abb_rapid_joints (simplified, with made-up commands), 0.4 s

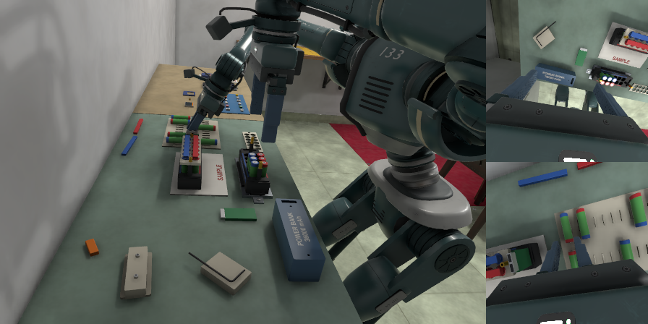R joints 106 51 -122 117 -118 59 -103, 493 -223 52, 46 -1 -89, -3 -100 -1, 28. L joints 119 47 -95 114 -66 97 -112, 378 175 239, 0 0 -100, 0 -100 0, 110. Torso joints 323. Base. Camera 488 665 417, -16 -87 -46, -99 12 11
T_ROB_R: MoveAbsJ [106.4,51.4,-121.9,117.2,-118.1,59.0,-102.6], v10, fine, tool0;
T_ROB_R: g_MoveTo 28.0;
T_ROB_L: MoveAbsJ [118.6,47.2,-94.8,114.4,-65.6,96.7,-112.2], v10, fine, tool0;
T_ROB_L: g_MoveTo 110.0;
Set_torso [322.6];
Set_base [0.0,0.0,0.0];

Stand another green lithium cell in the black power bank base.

T_ROB_R: MoveAbsJ [105.5,52.1,-122.2,117.0,-122.1,57.5,-102.2], v30, fine, tool0;
